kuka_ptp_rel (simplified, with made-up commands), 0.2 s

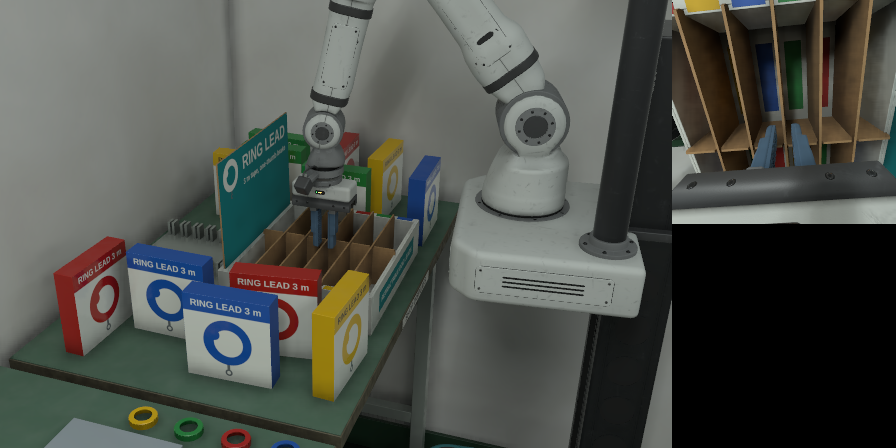R joints -7 31 136 -1 12 -76, 414 41 87, 0 0 -100, 99 -12 0, 18. Torso joints 579. Base. Camera 98 1380 772, 19 -88 -43, -98 -22 1

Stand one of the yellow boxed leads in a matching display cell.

PTP_REL {A1 -2.68, A2 -4.63, A3 -0.17, A4 -4.48, A5 5.42, A6 6.90}
GRIP(53.9)
